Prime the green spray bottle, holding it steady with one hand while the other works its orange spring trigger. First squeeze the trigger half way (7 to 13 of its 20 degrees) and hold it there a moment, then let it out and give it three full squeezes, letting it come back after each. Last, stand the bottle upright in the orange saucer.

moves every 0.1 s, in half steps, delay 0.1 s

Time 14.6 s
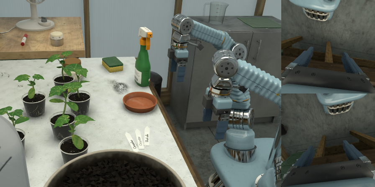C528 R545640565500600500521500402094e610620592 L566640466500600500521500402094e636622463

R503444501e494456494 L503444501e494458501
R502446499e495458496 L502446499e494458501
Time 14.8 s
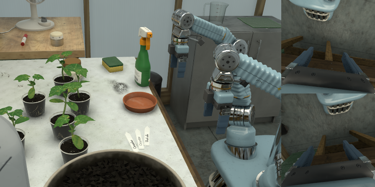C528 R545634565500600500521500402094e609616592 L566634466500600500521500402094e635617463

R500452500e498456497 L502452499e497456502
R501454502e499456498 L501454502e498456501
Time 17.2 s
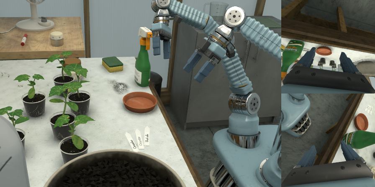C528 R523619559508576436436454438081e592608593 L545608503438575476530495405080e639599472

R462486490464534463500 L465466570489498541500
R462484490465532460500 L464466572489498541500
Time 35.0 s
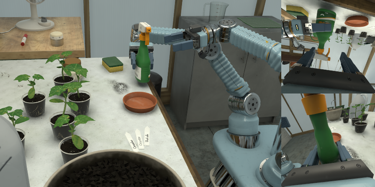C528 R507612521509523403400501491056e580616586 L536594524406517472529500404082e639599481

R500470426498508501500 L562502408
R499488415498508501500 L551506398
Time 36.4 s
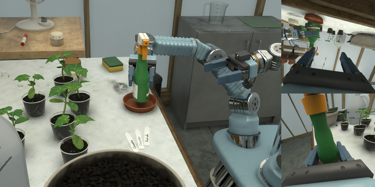C528 R505613481496523403400501504056e580618566 L559598474406518471529500404082e677609447

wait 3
R502496503 L502496503
R501496506 L501496506
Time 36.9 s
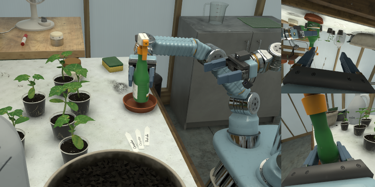C528 R505613481496523403400501504056e580618566 L559598474406518471529500404082e677609447

R501494506
hold
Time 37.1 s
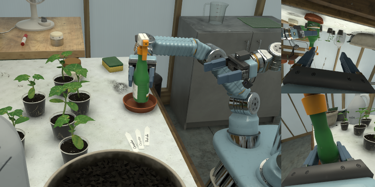C528 R505613481496523403400501504056e580618566 L559597475406518471529500404082e677609447

hold
hold
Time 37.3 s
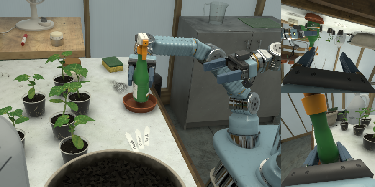C528 R505613482496523403400501504056e580618566 L559597475406518471529500404082e677609447

R504502502
R504508502
R503516501
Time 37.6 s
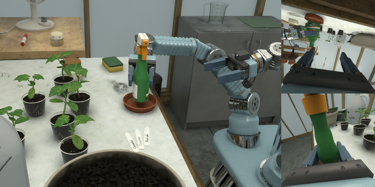C528 R505614482496523403400501504056e580618567 L559597475406518471529500404082e677609447

R501520502
R501518502
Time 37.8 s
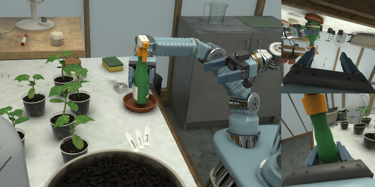C528 R505616481496523403400500504056e581617567 L559597475406518471529500404082e677609447

R501512502
R503506501
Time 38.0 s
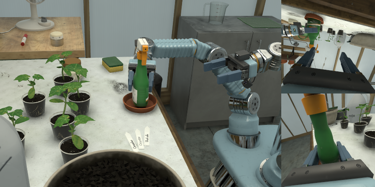C528 R505618481496523403400501504056e581617568 L559598475406518471529500404082e677609447

R503502501
hold
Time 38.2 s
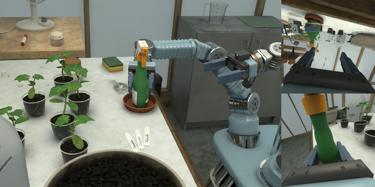C528 R505619481496523403400500504056e581617568 L559597475406518471529500404082e677609447

hold
R501498502
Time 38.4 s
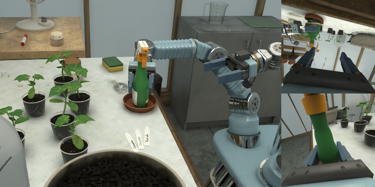C528 R505619481496523403400500504056e581617568 L559597475406518471529500404082e677609447

R501496502500500500500
hold
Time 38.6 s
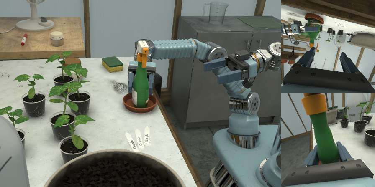C528 R505619481496523403400500504056e581617568 L559598475406518471529500404082e677609447

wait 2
R501494502498500501528
R501496502
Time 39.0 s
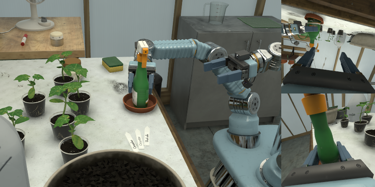C528 R505619481496523403400500504061e581617568 L559598475406518471529500404082e677609447

R501498502500500500500
hold
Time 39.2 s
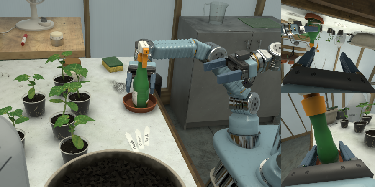C528 R505619481496523403400500504083e581617568 L559597475406518471529500404082e677609447

hold
R503498505
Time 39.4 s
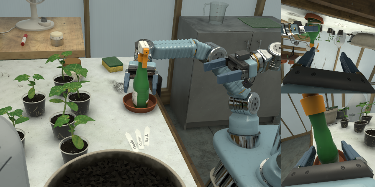C528 R505619481496523403400500504084e581617568 L559598475406518471529500404082e677609447

R503498512
R503494524497502499500
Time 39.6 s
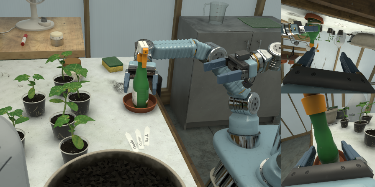C528 R505620482496523403400500504084e581617568 L559598475406518471529500404082e677609447

R502488536
R505484553500500500500
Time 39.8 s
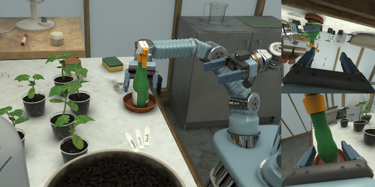C528 R505619484496522403400500505084e582615571 L559598475406518471529500404082e677609447

R505482567
R505480579
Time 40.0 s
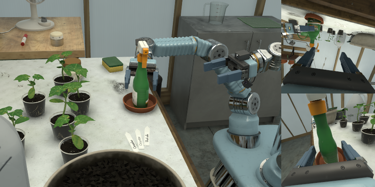C528 R505617492496523403400500505084e583614574 L559597475406518471529500404082e677609447

R505476583
R506478578
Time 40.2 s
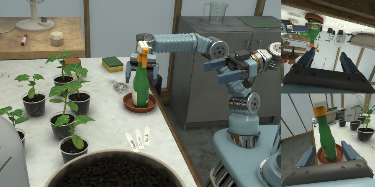C528 R506615500496523403400500505084e585612579 L559597475406518471529500404082e677609447

R506482566
R504488546
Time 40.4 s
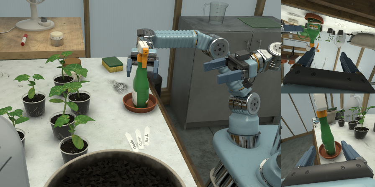C528 R506614508496523403400500505084e586611582 L559597475406518471529500404082e677609447

R502490531
R503492517
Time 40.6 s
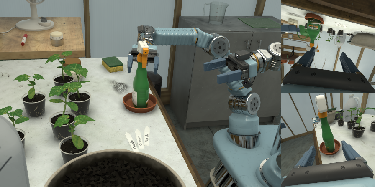C528 R506613511496523403400500504084e586611584 L559597475406518471529500404082e677609447

hold
hold
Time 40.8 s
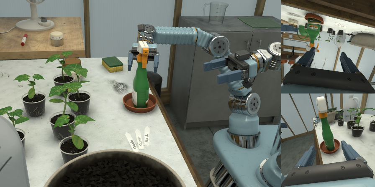C528 R506613512496523403400500504084e587611584 L559597475406518471529500404082e677609447

hold
hold
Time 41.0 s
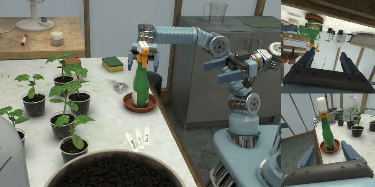C528 R506613512496523403400500504084e587611584 L559597475406518471529500404082e677609447

hold
R502498499
